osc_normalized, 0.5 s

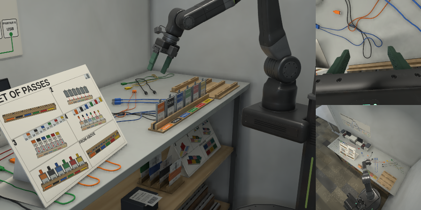R 374 452 1086, 23 34 -91, 12 -94 -32, 80. Base. Camera -723 1481 1413, 69 -65 -31, -69 -73 0

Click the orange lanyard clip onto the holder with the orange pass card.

[0.167, 0.077, 0.066, -0.047, -0.288, 0.482, -0.46, 0.000, 0.000, 0.000]
